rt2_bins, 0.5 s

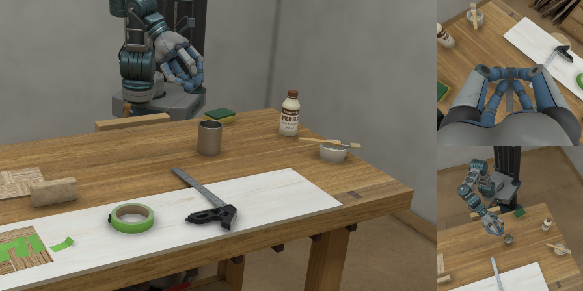R 542 332 1126, 14 69 -71, 72 -56 -41, 17, tips 0 -18 157, 19 0 158, 0 18 158, -19 0 158. Camera 2076 780 1631, -89 -21 -40, -26 96 7

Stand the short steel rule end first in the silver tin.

0 119 194 130 170 144 87 251 128 128 128 128 128 128 128 128 128 128 128 128
